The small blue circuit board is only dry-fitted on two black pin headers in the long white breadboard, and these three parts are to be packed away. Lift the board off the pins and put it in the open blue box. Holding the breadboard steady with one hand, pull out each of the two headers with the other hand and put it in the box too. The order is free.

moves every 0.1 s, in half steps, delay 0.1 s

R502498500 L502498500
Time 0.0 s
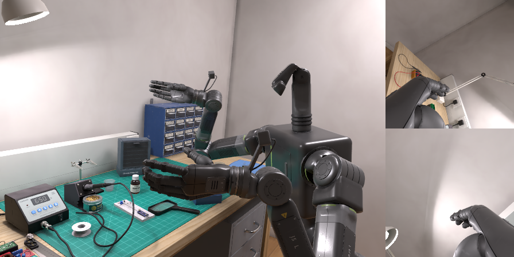C510 R473513536424485437437495577096t515488623i521606624m504606625r487607622l472604602e522590586 L493546403426486566567487573096t515512623i521394624m504394625r487393622l472396602e582619383

Rm500498500
Ri498500500m500481499r500489501l500498501
Ri496500500m500456485r500458494l502476507
Ri495500500m502446462r502437467l506446496
Rm502461457r503451448l507440468
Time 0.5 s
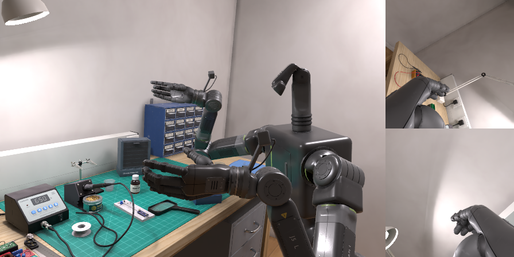C510 R473513536424485437437495577085t515488623i518605624m504570616r487575619l473587608e522590586 L493546403426486566567487573096t515512623i521394624m504394625r487393622l472396602e582619383

Ri498500500m502484471l505464455
Rl501490466
Rm500499494l500501485
Rm500500495r500500498
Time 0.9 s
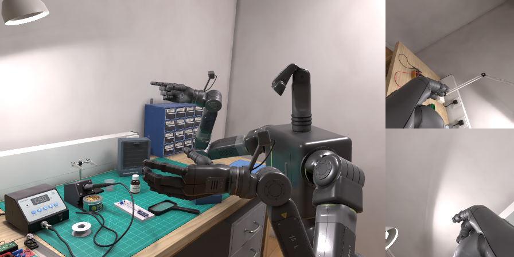C510 R473513536424485437437495577072t515488623i515605624m506544579r490539571l479538564e522590586 L493546403426486566567487573096t515512623i521394624m504394625r487393622l472396602e582619383

Rr500501496l500501497 Lm500502500
Rr500501496 Li498500500m500519499r500511501l500502501
Rr500500498 Li496500500m500544485r500542494l502524507
Rr500500499 Li495500500m502554462r502563467l506554496
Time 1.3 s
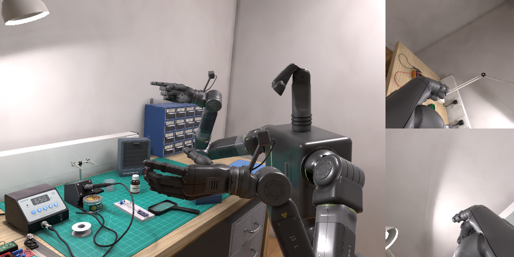C510 R473513536424485437437495577072t515488623i515606624m506544574r490540567l478539560e522590586 L493546403426486566567487573096t515512623i520394624m504408625r487402622l472398604e582619383

Lm502539457r503549448l507560468
Li498500500m502516471r502521458l505536455
Ll501510466
Lm500501494l500499485
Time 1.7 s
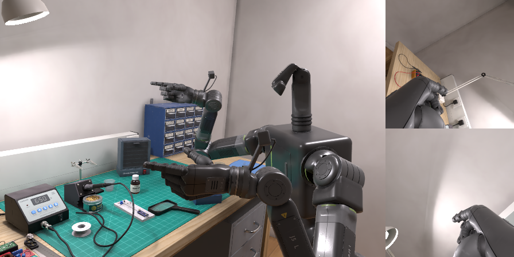C510 R473513536424485437437495577072t515488623i515606624m506544574r490540566l478539559e522590586 L493546403426486566567487573071t515512623i516395624m506456580r490461572l479462569e582619383

Lm500500495r500500498
R506492501e496502489 L504492501r500500498l500499497
R508480502500500502500e493504466 L506480501500500502500r500500498e496488507
R508466502e495498448 L506464501r500500498e497476516
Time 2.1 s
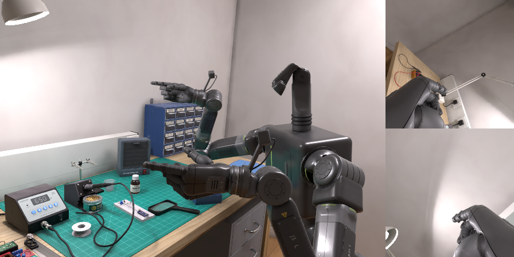C510 R473513536424485437437495577072t515488623i515606624m506544574r490540566l478539559e522590585 L493546403426486566567487573072t515512623i515394624m506456575r490461569l478461561e582619383

R506452501e498486440 L506452501l501500500e496462518
R506444501e501474439 L506444501r500499499e495452515
R504442501e500466441 L504442501r500499499e493448513
R502448500e506468452 L500446500e498450512
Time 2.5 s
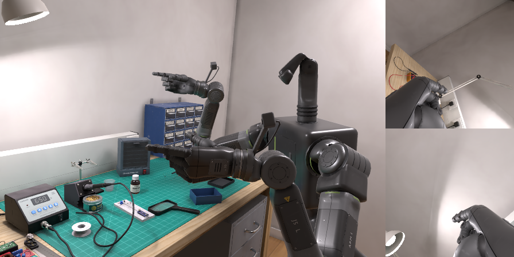C510 R475502536424484437437494577072t515488623i515606624m506544574r490540566l478539559e521587574 L494535403426485566568488573072t515512623i515394624m506456574r490460567l479461560e581612385

R500452500e509466459 L500450502e499452512
R502454502e509466465 L500454502e501456513
R500456502e511468470 L502458502e503458513
R500458502e512468472 L502460500e505460513
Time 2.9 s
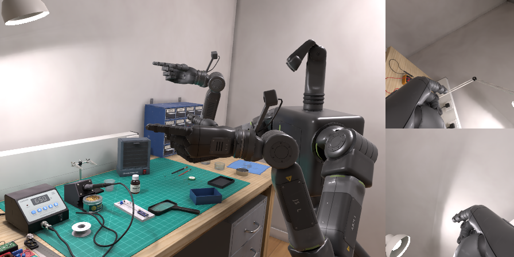C510 R474493536424484437437494577072t515488623i515606624m506544574r490540566l478539559e522579565 L493525403426486566568488573072t515512623i515394624m506456574r490460566l479461560e580602388

R500456500e511466468 L502456500e501456513
R502456500e511464466 L500456500e502456511
R500456500e510464463 L500456502e500456510
R500456502e508464461 L500456502e500456510
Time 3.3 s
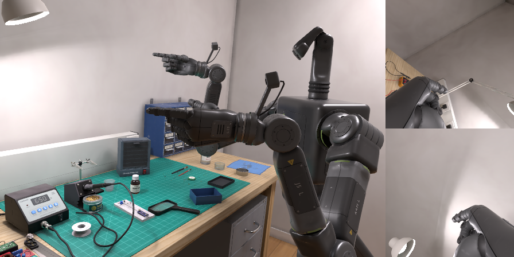C510 R474484536424484437437495577072t515488623i515606624m506544574r490540566l478539559e524572559 L493517403426486566568488573072t515512623i515394624m506456574r490460566l479461560e581593390

R500458502e507462457 L500456500e498458512
R500464502e509468455 L500464500e501464513
R500476500e516476454 L502474500e507470516
R500488502e513488458 L502488502500500498500e505484515
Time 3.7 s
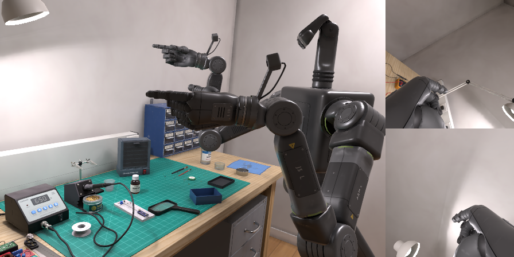C510 R473476536424484437437495577072t515488623i515606624m506544574r490540566l478539559e526565550 L493509403426486566568488573072t515512623i515394624m506456574r490460566l479461560e581585392

R502496500500500500500e506496471
hold
hold
hold
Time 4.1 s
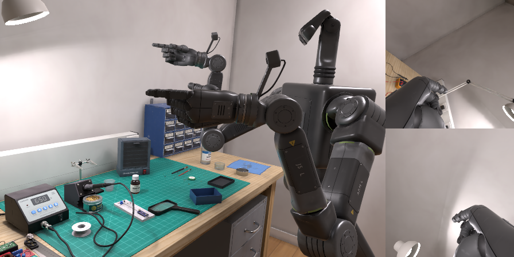C510 R473476536424484437437495577072t515488623i515606624m506544574r490540566l478539559e528564545 L493509403426486566567487573072t515512623i515394624m506456574r490460566l479461560e581583394

hold
R504516491515496499500t500505501i500496501e507512544
R503538478529492500500t500510502i500490502e519524584
R504552472537488500500t500512501i500488501e527530585 L502496502
R504554470537488500500t500511499i500487495e526526561
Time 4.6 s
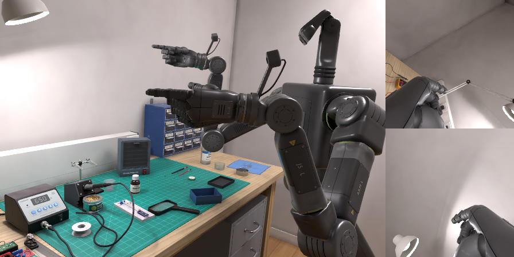C510 R473480533426491434435488575064t515493624i515600625m506544574r490540566l478539559e529566552 L493509403426486566567487573072t515512623i515394624m506456574r490460566l479461560e581583394

R505552468537488498500t500510494i500489491
R503552466539488498500t499511488i500489484
R503552466539486500500t501511484i500494490
R503552468537486500500t500504491i500497493
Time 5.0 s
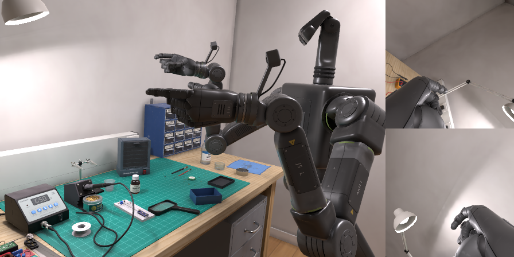C510 R474492526431510428429470564039t515509619i515582615m506544574r490540566l478539559e534571563 L493509403426486566567487573072t515512623i515394624m506456574r490460566l479461560e581583394

R502554470539488500500t500503495i500499498
R504554470539488500500t499504499i500495499m500500499r500500499l501500499
R505554468539488498500t500501498i500498499m501500500r500501500l501500500
R503554468537488498500t500503499i500497499m500500499
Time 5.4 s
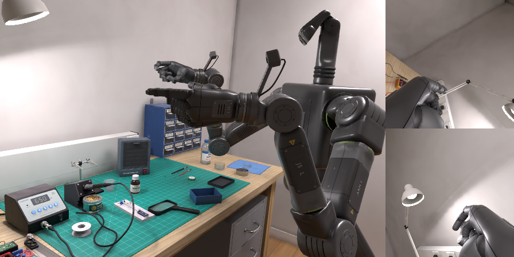C510 R474504520438530428424455547030t515516609i516578609m506544574r490540566l479539559e538574571 L493508403426486566567487573072t515512623i515394624m506456574r490460566l479461560e581583394

R502554470537488500500t501510497i501492497m500500497r500500497l500500498
R502554470537488500500t501500499i500501499m500500501r500499500l500500501
R502554470539488500500r500500501l500500501e506488530
R502556470539488498500i499505501m500500502e502486527
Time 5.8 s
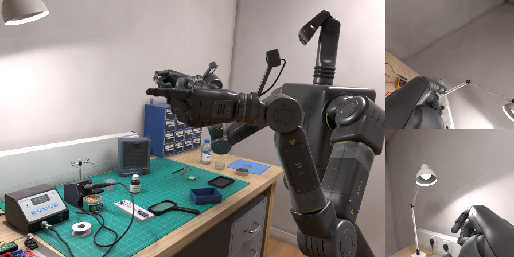C510 R475516513444549434421446527021t516522606i517572607m506544572r490540564l479539558e541573576 L493508403426486566567487573072t515512623i515394624m506456574r490460566l479461560e581583394

R502556470537488498500e500486520
R502556470537488500500
R504556470537488500500
R504556470539488500500
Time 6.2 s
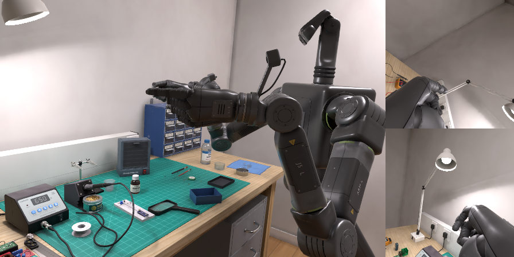C510 R475527508449565443419442508028t516517607i516577608m506544574r490540566l479539560e541571581 L493508403426486566567487573072t515512623i515394624m506456574r490460566l479461560e581583394

R504558470539488498500
R502560472539488498500
R502558472537488500500
R501558474537488500500
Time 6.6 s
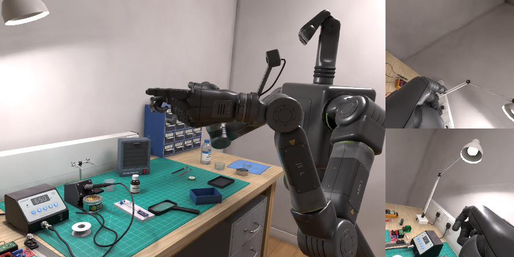C510 R476540502454579459419444485028t516517607i516577608m506544574r490540566l479539560e539569581 L493508403426486566567487573072t515512623i515394624m506456574r490460566l479461560e581583394

R503560474537488500500
R503560474537488500500
R505560475537488498500
R503562476537488498500
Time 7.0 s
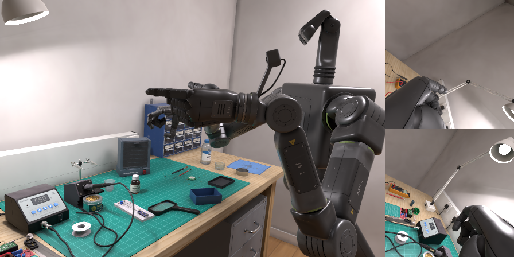C510 R476555497457588480421452461028t516517607i516577608m506544574r490540566l479539560e537567579 L493508403426486566567487573072t515512623i515394624m506456574r490460566l479461560e581583394

R503562476539488500500
R503562476539488500500
R505562477537488500500
R505564478537488500500
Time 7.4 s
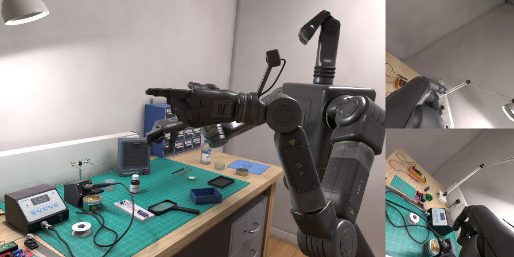C510 R476568492459591501424466444028t516517607i516577608m506544574r490540566l479539560e534567574 L493509403426486566567487573072t515512623i515394624m506456574r490460566l479461560e581583394

R505564478537488500500
R503564478537488500500e484494468
R503566478537488500500
R504570480535490499500
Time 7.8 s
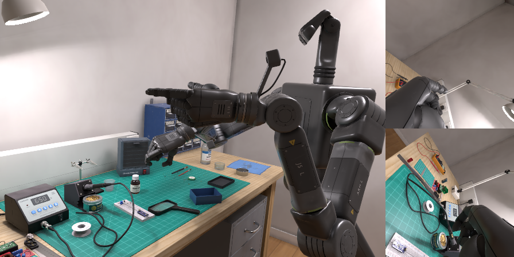C510 R477582488458588521430483431028t516517607i516577608m506544574r490540566l479539560e532566568 L493509403426486566567487573072t515512623i515394624m506456574r490460566l479461560e581583394

R504580482523492499500
R503588484
R504582491
R503562495
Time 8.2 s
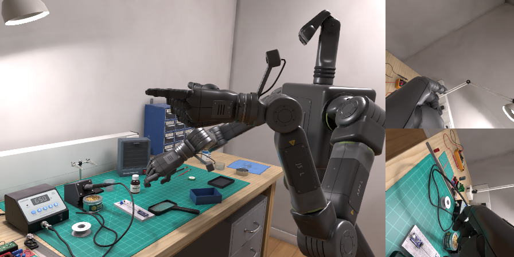C510 R477598485458584534434497425028t516517607i516577608m506544574r490540566l479539560e532569562 L493509403426486566567487573072t515512623i515394624m506456574r490460566l479461560e581583394

R502534498
hold
hold
R504498503
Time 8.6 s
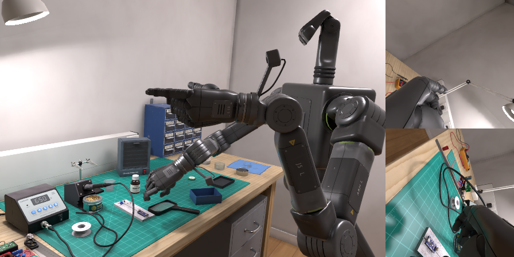C510 R477607484457584534434496425028t516517607i516577608m506544574r490540566l479539560e535573561 L493509403426486566567487573072t515512623i515394624m506456574r490460566l479461560e581583394

hold
R492504507t500506500i500494500
R475512511t501511500i501489500
R461526518t500503499i500497499m500500499r500500499
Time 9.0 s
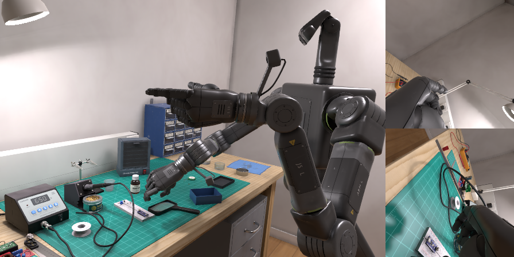C510 R477607484457584533434496425026t516518607i516575608m506544574r490540566l479539560e535573562 L493509403426486566567487573072t515512623i515394624m506456574r490460566l479461560e581583394

R455538521502498500500t501509497i502492496m500500497r500500497l500500498
R461546518t500499500i500496500m499500500r499500500l500499500e500496502
R478550510500498500500t500502501m500500501r500500501
R493542505t500500501l500500501
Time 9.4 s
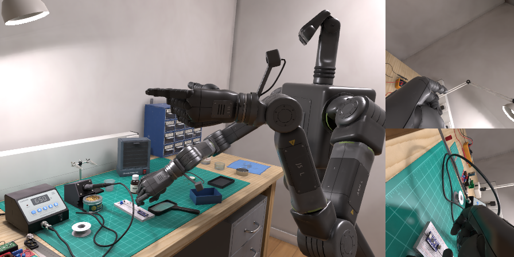C510 R469613487457584534434497425013t517527605i518567605m506544573r490540564l479539559e535572562 L493509403426486566567487573072t515512623i515394624m506456574r490460566l479461560e581583394

R502536502t501503500
R502518502t501507497i502492497m500500499r500500499l500501499
Rt500501500i500499500m500500501r499500500l501500500
R502500502i500502501m500500501
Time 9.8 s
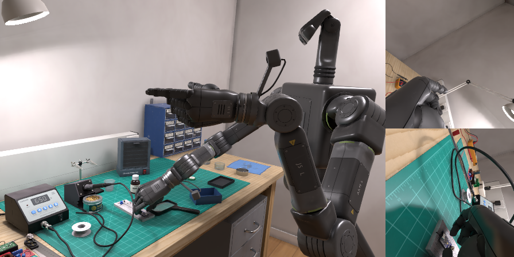C510 R467622488457584534434497425009t518530606i518563607m506544574r490540566l478539559e536574561 L493509403426486566567487573072t515512623i515394624m506456574r490460566l479461560e581583394

Rr500500501
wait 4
R502496502
hold
R502496502
hold
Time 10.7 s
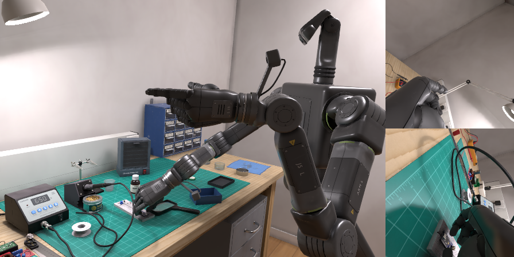C510 R467622488457584534434497425011t517529606i518565608m506544575r490540566l479539560e537574561 L493509403426486566567487573072t515512623i515394624m506456574r490460566l479461560e581583394

hold
R502500502
R500504502t500503500i500497500
Rt500505500i500495500
Ri500495500
Ri500495500
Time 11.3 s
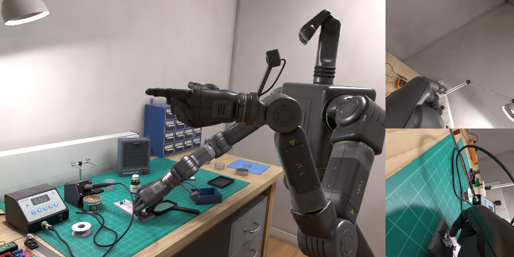C510 R467623488457584534434497425007t517531606i518563608m506544575r490540566l479539560e537574561 L493509403426486566567487573072t515512623i515394624m506456574r490460566l479461560e581583394

Ri500495500
Rt500498499i500498499
Rt501501498i501497497m500500497r500500498l500500498
Rt501503498i501497497r500500497l500500497
Rt501505498i501496498m500500497r500500497l501500497
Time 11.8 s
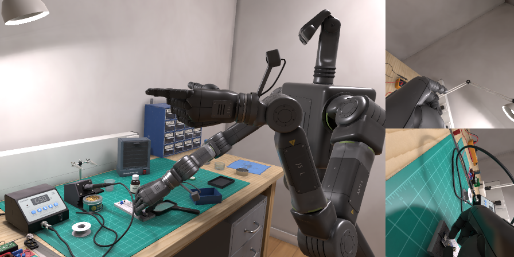C510 R467623488457584534434497425005t517531606i518559608m506543574r490540566l479539560e537574561 L493509403426486566567487573072t515512623i515394624m506456574r490460566l479461560e581583394

Rm500500497r500500497l501501497
Rm500500497r500500497
Rm500500497r500500497l500500498
Rm500500497r500500497l500500498
R502496500
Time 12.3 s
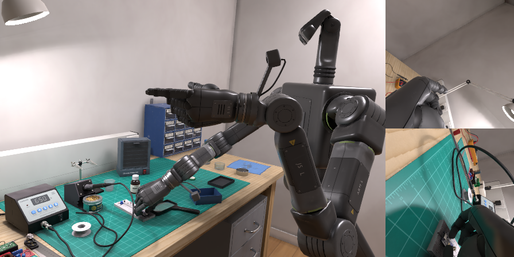C510 R467623488457584533434497425004t518533606i518560608m506544568r490540560l479540554e537574561 L493509403426486566567487573072t515512623i515394624m506456574r490460566l479461560e581583394

Rm500500497r500501497l500501498
R500494500
R500494502m500500497l500501498
R502494502m500501498r499501499
R502494502
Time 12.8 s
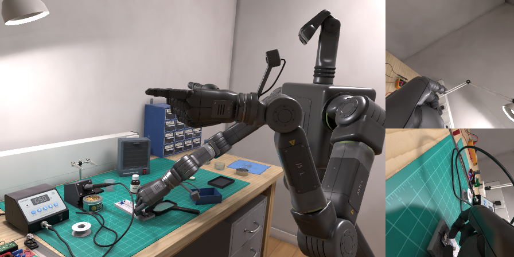C510 R467622488457584533435497425004t518533606i518560608m506544565r490541557l479541552e536574561 L493509403426486566567487573072t515512623i515394624m506456574r490460566l479461560e581583394

R502492502
R502492502r500502499l500501500
R502492502
R502490502
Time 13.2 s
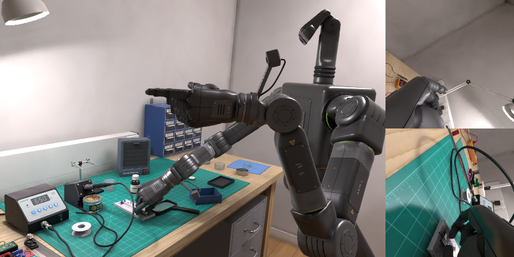C510 R467621488457584534434497425005t518533606i518560608m506545563r490542556l478541551e536574561 L493509403426486566567487573072t515512623i515394624m506456574r490460566l479461560e581583394

R502488500
R502488500
hold
hold
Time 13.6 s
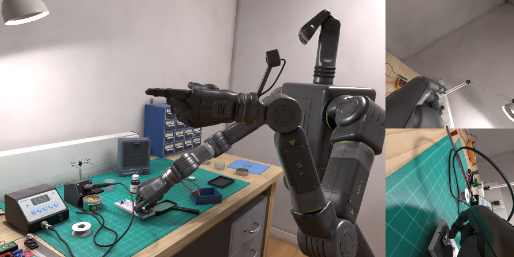C510 R467620488457584534434497425005t518533606i518560608m506545563r490543556l478542551e536574561 L493509403426486566567487573072t515512623i515394624m506456574r490460566l479461560e581583394

hold
R502502502
R502506502
R502510502
R502510500
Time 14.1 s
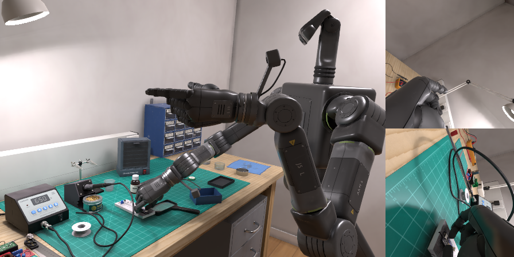C510 R467620488457584534434497425005t518533606i518560608m506545563r490543556l478542551e536574561 L493509403426486566567487573072t515512623i515394624m506456574r490460566l479461560e581583394

R502508500
R504506503t500503499
Rt500501499i500498499
R502500502t500499500i500501500
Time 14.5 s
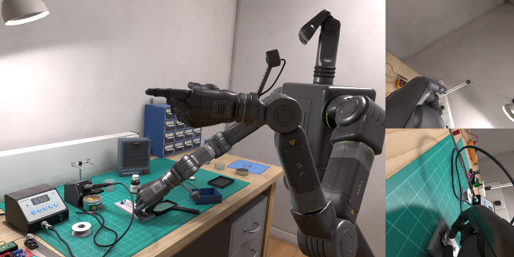C510 R467623488457584533435497424005t518533606i518560608m506545563r490543556l478542551e537575561 L493509403426486566567487573072t515512623i515394624m506456574r490460566l479461560e581583394

Rt500498500i500502500
Rt500497500i500503500
Rt500495501i500505500m500499503r500498502l500499502
Rt499497500i499504500m500500506r500497504
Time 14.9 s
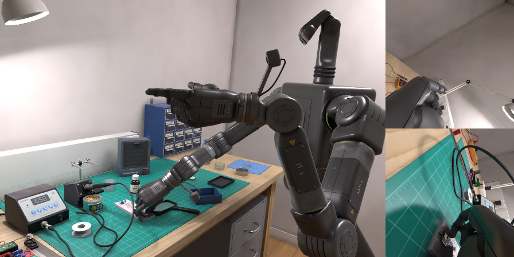C510 R467623488457584534434497425007t518531606i518562608m506545563r490543556l478542551e537575561 L493509403426486566567487573072t515512623i515394624m506456574r490460566l479461560e581583394

Rm500500506r500498507l501498505
Rm500500506l500499504
R499500504m500499505r500500504l500500503
R497502505502500498500r500500502l500500502
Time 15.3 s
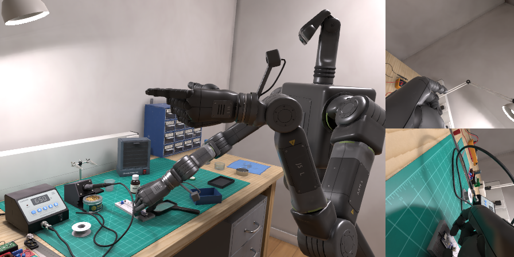C510 R467623488457584534434497425012t517528606i517566608m506544570r490540563l478540556e537575561 L493509403426486566567487573072t515512623i515394624m506456574r490460566l479461560e581583394

R499502506m500500502r500500502
R502502502r500500502l501500501
Rl501500501
R502500502
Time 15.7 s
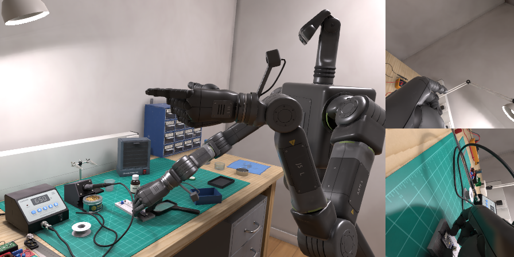C510 R466623488458584534434498425012t517528606i517566608m506543574r490540566l479540558e536574561 L493508403426486566567487573072t515512623i515394624m506456574r490460566l479461560e581583394

Rt501500501l500499501
hold
Ri500500499
Rt501505500i501495500
hold
Ri501495500
Rt501499499i500499499
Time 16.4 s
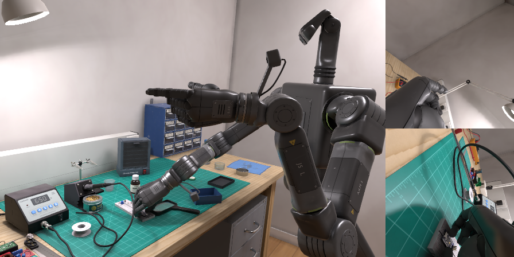C510 R466623488458584534434498424008t517530607i518563609m506544574r490540566l478539559e536574560 L493508403426486566567487573072t515512623i515394624m506456574r490460566l479461560e581583394

Rt501502498i501497498m500500499r500500498l501500499
Ri500497498m500500497r500500497l501500497
Ri500497499r500500497
Ri500497499m500500497r500500497l500500497
Rt500502500m500500497r500500497l500501498
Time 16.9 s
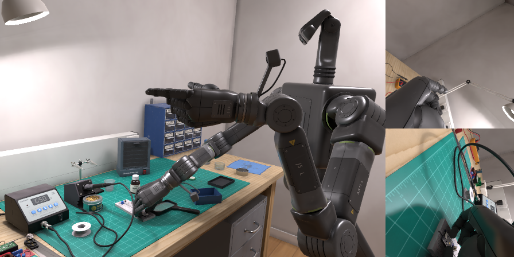C510 R466624488458584535434498425006t517531605i518560607m507544571r490540563l479539556e537574561 L493509403426486566567487573072t515512623i515394624m506456574r490460566l479461560e581583394

R500494502i500498500m500500497
R500488502r500501498l500501499
R500484502t501502499i501497499m500500498
R502482502
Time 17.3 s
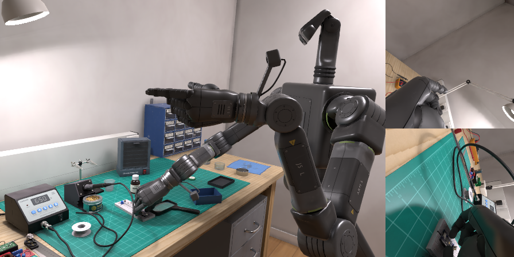C510 R466622488458584535434498425005t517532606i518560607m507544568r490541560l479540554e536574561 L493509403426486566567487573072t515512623i515394624m506456574r490460566l479461560e581583394

R502480500m500501500
R502482500i500498500m500500501
Rt500501500
Rt499501501i499500501m500499507r500499506l500499506
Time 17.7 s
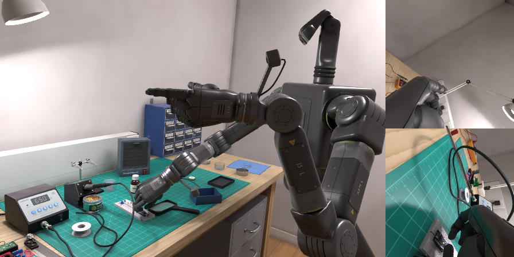C510 R466619488458584534434498425002t518534605i519558607m507544567r490541560l478540554e536573561 L493509403426486566567487573072t515512623i515394624m506456574r490460566l479461560e581583394

Rt499504501i500496501
hold
Rt500504500i500495500
Rt500497500i499505500
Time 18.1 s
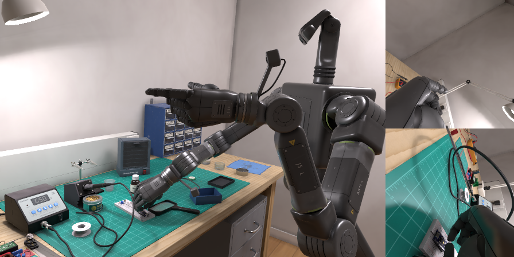C510 R466619488458584534434498425000t517537606i519555608m507543574r490540565l478539560e536573561 L493509403426486566567487573072t515512623i515394624m506456574r490460566l479461560e581583394

R504500501498502500500t500491500i498511500
R504500499498502502500i499511500
R506502499498502502500
R506504499
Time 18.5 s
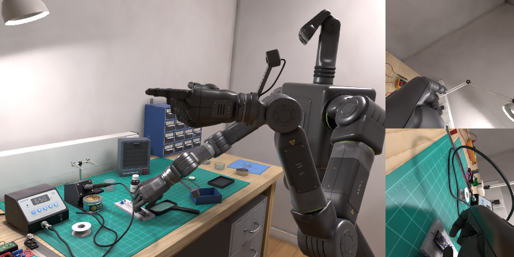C510 R467620488458584534434497425009t517530606i518564608m507543574r490540566l478539560e536574561 L493509403426486566567487573072t515512623i515394624m506456574r490460566l479461560e581583394

R504508501
R502508502
R502508502
hold
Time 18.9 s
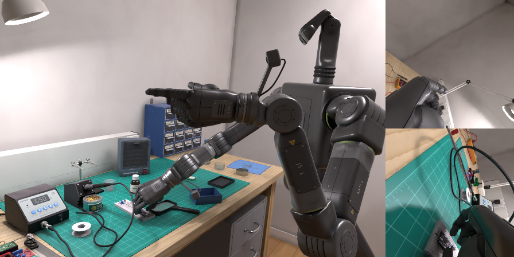C510 R467621488458584534433497425010t517529606i518565608m507543574r490540566l478539560e537575561 L493509403426486566567487573072t515512623i515394624m506456574r490460566l479461560e581583394

hold
R502498502
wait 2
R502500502
R502502502t500502500i500497500
Rt500505500i500495500
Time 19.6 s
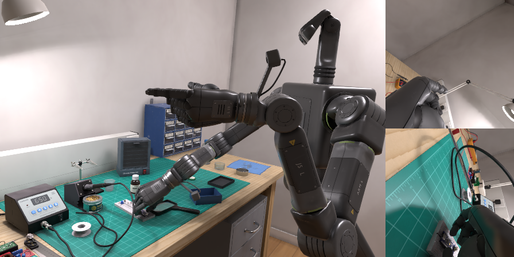C510 R467622488458584534433497425010t517529606i518565608m507543574r490540566l478539560e537575561 L493509403426486566567487573072t515512623i515394624m506456574r490460566l479461560e581583394

Ri500495500
Ri500495500
Rt500497500
Rt501499499i501497498l501500499
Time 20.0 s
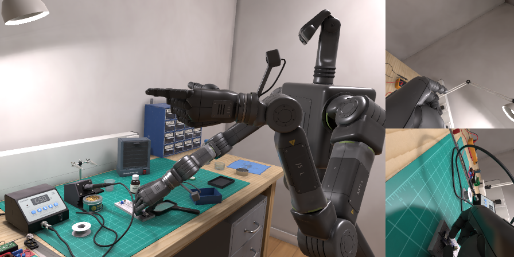C510 R467623488458584534433497425004t517533607i518561609m507543574r490540566l478539560e537575561 L493509403426486566567487573072t515512623i515394624m506456574r490460566l479461560e581583394

Rt501503498i501496497m500500497r500500497l501500497
hold
Rt500505498i501495498m500500497r500500497l501500497
Rm500500497r500500497l501500498
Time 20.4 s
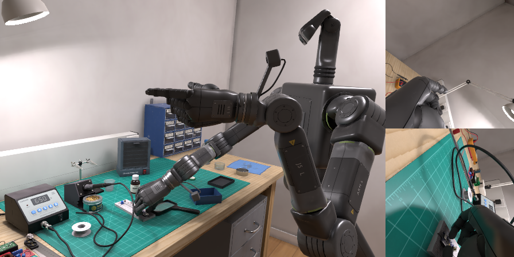C510 R467623488458584534433497425004t518532606i518560608m507543571r490540563l479540557e537575561 L493509403426486566567487573072t515512623i515394624m506456574r490460566l479461560e581583394

Rm500500497r500500497l500500498
Rm500500497r500500497l500500498
hold
R502496502m500500497r500501497l500501498
R502494502498500500500
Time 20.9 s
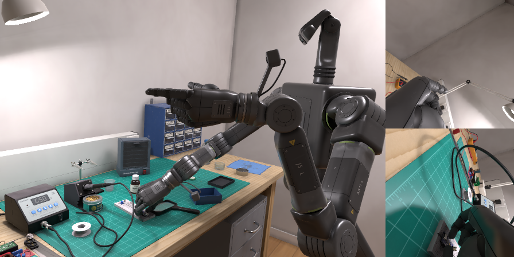C510 R467623488458584534433497425004t518532606i518560608m507543567r491540559l479540554e537575561 L493509403426486566567487573072t515512623i515394624m506456574r490460566l479461560e581583394

R502494502496500497500m500500497l500501498
R500494502493500494500
R500494502491500492500i501494497m500501498r499501499l500501498
R500494502492500490500
